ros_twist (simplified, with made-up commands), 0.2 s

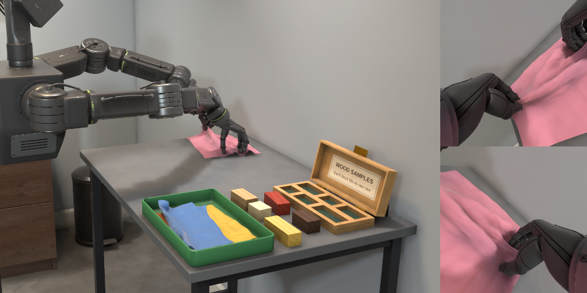R 703 -1 813, 1 0 -100, 100 -7 1, 36, tips 13 7 105, 17 57 106, 3 55 105, -11 56 102, -24 60 92. L 703 176 846, 2 0 -100, -99 11 -2, 0, tips 15 -32 104, 18 -43 106, 4 -44 103, -11 -38 102, -23 -40 92. Base. Camera -279 -1697 1412, 46 84 -29, 88 -48 2

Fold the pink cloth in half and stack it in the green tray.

right_twist: {linear: {x: 0.000, y: 0.000, z: 0.000}, angular: {x: 0.00, y: 0.00, z: 0.00}}
right_gripper: {position: 0.031}
right_thumb: {thumb_x: 0.000, thumb_y: -0.012, thumb_z: -0.003}
right_index: {index_x: 0.000, index_y: -0.015, index_z: -0.001}
right_middle: {middle_x: 0.000, middle_y: -0.014, middle_z: 0.000}
right_ring: {ring_x: 0.000, ring_y: -0.012, ring_z: 0.000}
right_little: {little_x: 0.000, little_y: -0.015, little_z: 0.000}
left_twist: {linear: {x: 0.000, y: 0.000, z: 0.000}, angular: {x: 0.00, y: 0.00, z: 0.00}}
left_gripper: {position: 0.000}
left_thumb: {thumb_x: 0.000, thumb_y: 0.000, thumb_z: 0.000}
left_index: {index_x: 0.000, index_y: 0.000, index_z: 0.000}
left_middle: {middle_x: 0.000, middle_y: 0.000, middle_z: 0.000}
left_ring: {ring_x: 0.000, ring_y: 0.000, ring_z: 0.000}
left_little: {little_x: 0.000, little_y: 0.000, little_z: 0.000}
cmd_vel: {linear: {x: 0.000, y: 0.000}, angular: {z: 0.00}}
